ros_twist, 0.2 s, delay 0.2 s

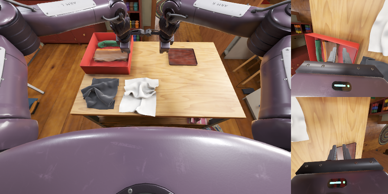R 648 -102 176, 43 1 -90, 90 0 43, 20. L 647 100 178, 44 0 -90, -90 0 -44, 20. Base. Head 0 63. Camera 93 -5 604, 47 0 -88, 0 -100 0

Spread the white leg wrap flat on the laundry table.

right_twist: {linear: {x: 0.003, y: 0.010, z: -0.001}, angular: {x: 0.00, y: 0.00, z: 0.00}}
right_gripper: {position: 0.020}
left_twist: {linear: {x: 0.003, y: 0.010, z: -0.003}, angular: {x: 0.00, y: 0.00, z: 0.00}}
left_gripper: {position: 0.020}
cmd_vel: {linear: {x: 0.004, y: -0.034}, angular: {z: 0.01}}
head: {pan: 0.00, tilt: 0.00}
